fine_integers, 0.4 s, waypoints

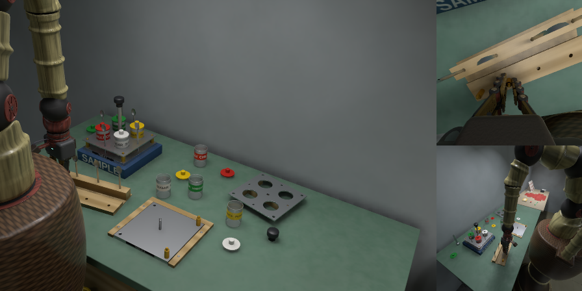R 326 233 39, 0 0 -100, 0 -100 0, 12. Base. Camera -297 -838 896, 69 52 -50, 64 -77 8
32602,23283,3904,31407,7,-11,1189,0,0,0

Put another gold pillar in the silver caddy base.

32599,23237,5226,31421,7,14,0,7,6,2
